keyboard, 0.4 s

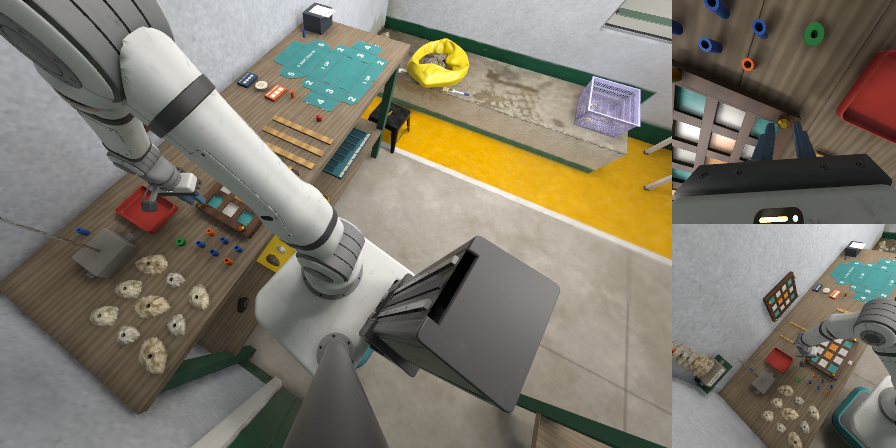R -433 602 353, 0 100 7, -100 0 0, 25. Base. Camera 1486, 0 91 41, 100 0 0

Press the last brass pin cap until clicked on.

> a1 k2 x25
